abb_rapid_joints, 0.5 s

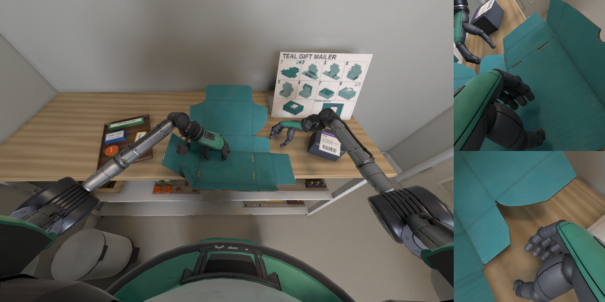R joints 38 30 -27 62 76 -64 -33, 568 -210 25, -17 28 -94, 81 59 3, 45, tips 15 17 124, 21 77 125, 4 77 125, -12 77 122, -27 80 109. L joints 37 32 -46 92 73 -70 -51, 450 66 43, -1 -1 -100, -8 100 -1, 45, tips 15 -17 124, 22 -77 125, 4 -77 126, -12 -77 122, -28 -80 110. Torso joints 313. Base. Head 2 50. Camera 103 3 560, 59 3 -80, 4 -100 0
T_ROB_R: MoveAbsJ [38.5,30.3,-27.1,62.5,75.7,-63.5,-33.0], vmax, fine, tool0;
T_ROB_R: g_MoveTo 45.4;
T_ROB_R: Set_thumb [15.3,16.6,124.4];
T_ROB_R: Set_index [20.8,77.1,125.1];
T_ROB_R: Set_middle [3.6,77.1,125.1];
T_ROB_R: Set_ring [-12.4,77.3,121.7];
T_ROB_R: Set_little [-27.3,79.6,109.1];
T_ROB_L: MoveAbsJ [36.7,32.5,-45.6,91.8,73.5,-70.0,-50.5], vmax, fine, tool0;
T_ROB_L: g_MoveTo 45.2;
T_ROB_L: Set_thumb [15.0,-16.8,124.3];
T_ROB_L: Set_index [21.5,-77.1,125.1];
T_ROB_L: Set_middle [4.0,-77.0,125.8];
T_ROB_L: Set_ring [-12.4,-77.3,121.7];
T_ROB_L: Set_little [-27.8,-79.6,109.7];
Set_torso [312.9];
Set_base [0.0,0.0,0.0];
Set_head [2.5,50.0];

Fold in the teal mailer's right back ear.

T_ROB_R: MoveAbsJ [39.1,29.7,-27.5,61.7,75.0,-63.0,-33.4], vmax, fine, tool0;
T_ROB_R: g_MoveTo 45.7;
T_ROB_R: Set_thumb [15.5,16.8,124.2];
T_ROB_R: Set_index [20.7,76.9,125.1];
T_ROB_R: Set_middle [4.4,76.8,126.0];
T_ROB_R: Set_ring [-12.4,77.2,121.7];
T_ROB_R: Set_little [-27.1,79.4,109.3];
T_ROB_L: MoveAbsJ [34.7,30.8,-46.4,87.4,73.0,-66.6,-54.7], vmax, fine, tool0;
T_ROB_L: g_MoveTo 45.5;
T_ROB_L: Set_thumb [14.8,-16.6,124.4];
T_ROB_L: Set_middle [4.0,-77.2,125.8];
T_ROB_L: Set_ring [-12.4,-77.4,121.2];
T_ROB_L: Set_little [-27.8,-79.8,109.6];
Set_base [0.0,-0.1,0.0];
